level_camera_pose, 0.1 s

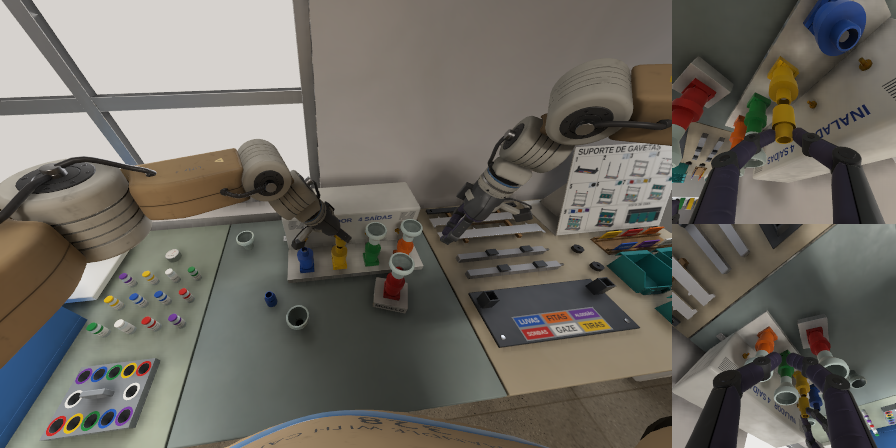R 256 389 346, -19 98 10, -49 0 -87, 5, tips 0 -11 146, 0 10 147. L 9 446 400, 37 85 38, -71 0 70, 16, tips 0 17 146, 0 -16 146. Base. Head -7 45. Camera 610, 0 72 70, 100 0 0
R564597336481598510451500413005t500500500i500500500 L502611350537585538429500570016t500500500i500500500 B500500500 E500500

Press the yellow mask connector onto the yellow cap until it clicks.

R564597336481598510451500413004 L502611350537585538429500570001t500490496i500514494
